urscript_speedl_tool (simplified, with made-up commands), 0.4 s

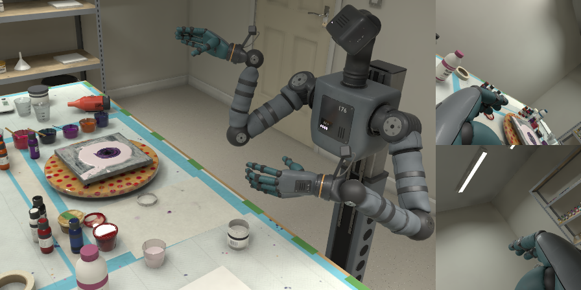R -82 391 1444, -88 1 -48, -45 -38 81, 96, tips 15 -12 123, 21 106 124, 4 106 125, -13 107 122, -28 104 102. L 153 594 1046, -53 6 84, 85 6 53, 96, tips 15 12 123, 21 -106 124, 4 -106 125, -13 -107 122, -28 -104 102. Camera 873, 2 46 89, 100 -4 0

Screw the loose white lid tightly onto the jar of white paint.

right: speedl(in_tool([-0.001, 0.000, 0.000, 0.00, 0.00, 0.00]), a=5)
right: rq_move(30)
right: set_thumb([0.000, 0.000, 0.000])
right: set_index([-0.010, 0.000, 0.000])
right: set_middle([0.000, -0.111, -0.038])
right: set_ring([0.000, -0.105, -0.015])
right: set_little([0.005, -0.060, 0.018])
left: speedl(in_tool([-0.001, 0.000, 0.001, 0.00, 0.00, 0.00]), a=5)
left: rq_move(0)
left: set_thumb([0.000, 0.000, 0.000])
left: set_index([0.000, 0.000, 0.000])
left: set_middle([0.000, 0.000, 0.000])
left: set_ring([0.000, 0.000, 0.000])
left: set_little([0.000, 0.000, 0.000])
